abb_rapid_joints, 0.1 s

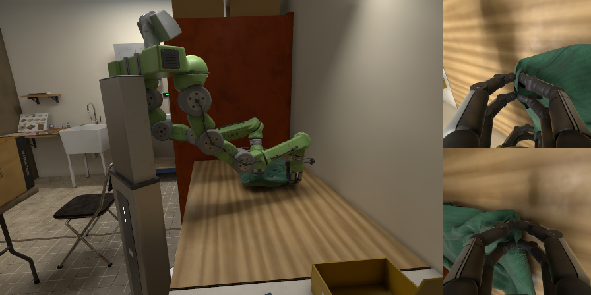R joints 24 17 24 66 160 123 -112, 592 -315 50, 25 31 -92, -58 -71 -40, 0, tips 19 -9 145, 18 6 144, -18 7 144, -18 -9 145. L joints -40 19 47 36 70 -125 -39, 419 -230 105, -27 -33 -90, 56 71 -43, 1, tips 18 8 144, 18 -9 145, -18 -7 144, -18 7 144. Torso joints 709. Base. Camera -421 -941 533, 63 74 -25, 75 -66 -5
T_ROB_R: MoveAbsJ [23.5,16.5,24.1,65.9,160.0,123.3,-112.3], vmax, fine, tool0;
T_ROB_R: g_MoveTo 0.0;
T_ROB_R: Set_thumb [18.7,-8.6,144.7];
T_ROB_R: Set_index [18.4,6.3,143.6];
T_ROB_R: Set_middle [-18.4,7.2,144.2];
T_ROB_R: Set_ring [-18.4,-8.6,145.0];
T_ROB_L: MoveAbsJ [-40.3,19.2,47.4,35.9,69.7,-125.3,-39.0], vmax, fine, tool0;
T_ROB_L: g_MoveTo 1.4;
T_ROB_L: Set_thumb [18.2,7.9,144.2];
T_ROB_L: Set_index [18.4,-9.4,144.9];
T_ROB_L: Set_middle [-18.4,-6.8,144.0];
T_ROB_L: Set_ring [-18.4,7.4,144.3];
Set_torso [709.2];
Set_base [0.0,0.0,0.0];

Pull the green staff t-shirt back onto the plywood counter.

T_ROB_R: MoveAbsJ [24.0,16.1,23.5,65.8,160.6,122.0,-112.5], vmax, fine, tool0;
T_ROB_R: Set_thumb [18.7,11.5,133.5];
T_ROB_R: Set_index [18.4,-20.3,127.3];
T_ROB_R: Set_middle [-18.4,-21.5,127.0];
T_ROB_R: Set_ring [-18.4,22.2,126.1];
T_ROB_L: MoveAbsJ [-41.8,19.4,44.4,36.7,67.0,-121.1,-41.1], vmax, fine, tool0;
T_ROB_L: g_MoveTo 0.0;
T_ROB_L: Set_thumb [18.2,-11.4,133.4];
T_ROB_L: Set_index [18.4,20.4,126.8];
T_ROB_L: Set_middle [-18.4,20.6,127.3];
T_ROB_L: Set_ring [-18.4,-20.3,127.1];
Set_base [-0.1,0.0,0.0];
